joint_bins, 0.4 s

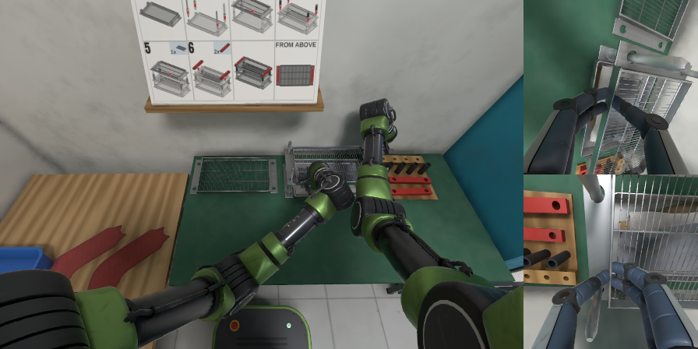R joints 12 38 65 -37 -88 -114, 682 -423 922, 0 0 -100, -13 99 0, 0, tips 0 -8 145, 12 8 146, -12 5 146. L joints -51 25 81 -53 -72 -119, 563 -175 922, 37 5 -93, 92 14 37, 0, tips 0 7 144, 12 -8 146, -12 -11 145. Torso joints 631. Base. Head 0 55. Camera 107 -3 1626, 57 0 -82, 0 -100 0

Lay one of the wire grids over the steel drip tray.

128 127 124 128 132 131 0 128 128 128 128 128 128 128 128 128 128 127 124 126 131 133 0 128 128 128 128 128 128 128 128 128 128 128 128 128 128 128
